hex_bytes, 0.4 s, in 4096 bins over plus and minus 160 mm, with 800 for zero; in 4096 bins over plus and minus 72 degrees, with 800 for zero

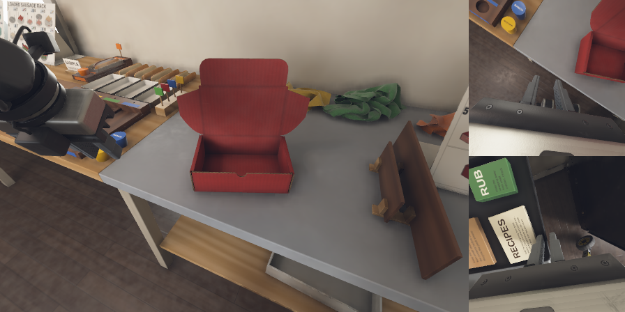R 641 362 -71, 18 98 -10, -48 0 -88, 12. L -215 218 264, 2 91 42, 100 0 -5, 30. Base. Head 2 41. Camera 380, 0 66 76, 100 0 0

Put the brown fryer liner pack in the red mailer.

89868C5E88037C7802B09800800800800800800BA7800800800800800
